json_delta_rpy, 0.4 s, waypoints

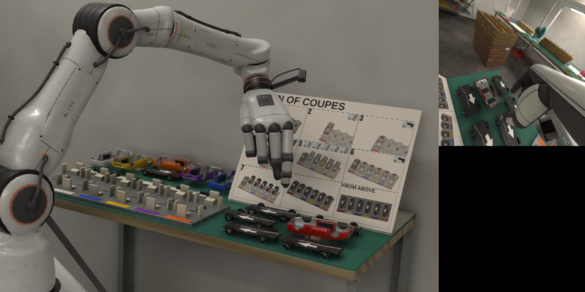R 637 -29 117, 9 -14 -99, -42 -90 8, 38, tips 22 25 176, 22 107 178, 9 61 105, -14 57 94, -30 55 85. Base. Camera -260 -1224 497, 51 83 -21, 86 -51 5

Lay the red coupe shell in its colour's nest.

{"arm": {"position": {"x": 40.9, "y": -65.6, "z": -39.8}, "rotation": {"roll": 2.5, "pitch": -4.9, "yaw": -29.0}, "thumb": {"thumb_x": 0.0, "thumb_y": 0.5, "thumb_z": -0.2}, "index": {"index_x": -0.1, "index_y": 1.0, "index_z": 0.2}, "middle": {"middle_x": -0.1, "middle_y": 0.1, "middle_z": 0.1}, "ring": {"ring_x": -0.1, "ring_y": 0.5, "ring_z": 0.1}, "little": {"little_x": 0.4, "little_y": 0.1, "little_z": -0.2}}}
